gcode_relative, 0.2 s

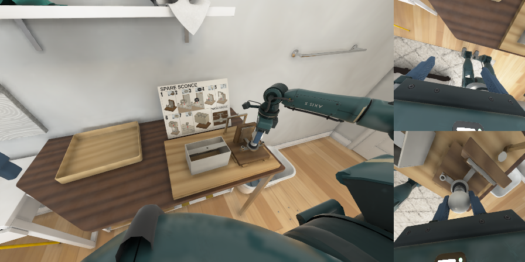R 421 -409 153, 0 0 -100, 75 -66 0, 43. L 311 293 379, 0 0 -100, 0 -100 0, 110. Base. Camera 108 -26 573, 70 -23 -68, -31 -95 0

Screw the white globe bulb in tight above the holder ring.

T1 G91 G1 X0.1 Y-0.1 Z-1.6 A0.0 B0.0 C12.3 S54.5
